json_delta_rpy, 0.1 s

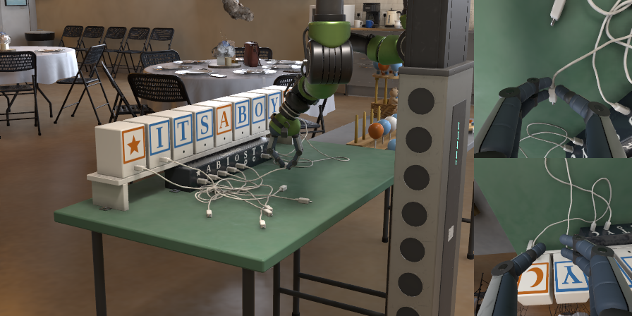R 380 -349 992, 26 0 -97, 0 100 0, 22, tips 0 -20 145, 12 19 146, -12 19 146. L 308 -13 851, 0 -8 -100, 93 37 -3, 6, tips 0 12 144, 12 -10 145, -12 -12 146. Base. Camera -579 1659 1328, 52 -82 -24, -85 -53 -1

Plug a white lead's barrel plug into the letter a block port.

{"left": {"position": {"x": 18.6, "y": 2.0, "z": 10.3}, "rotation": {"roll": 0.0, "pitch": -0.1, "yaw": 8.5}, "grip": 0.00}}
